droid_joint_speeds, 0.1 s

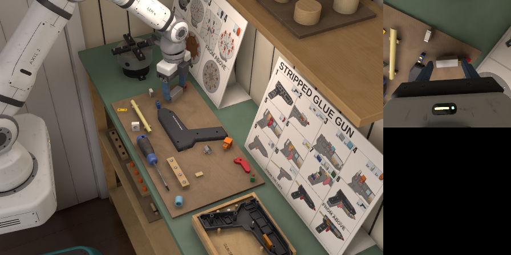R joints -25 39 99 0 42 76, 566 236 42, 0 0 -100, 78 63 0, 71. Torso joints 520. Base. Camera 290 -936 1035, 20 69 -69, 96 -27 0

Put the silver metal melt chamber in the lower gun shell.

[-0.01, 0.01, -0.01, 0.00, 0.01, 0.01, 0.72, 0.000, 0.000, 0.000, 0.00]
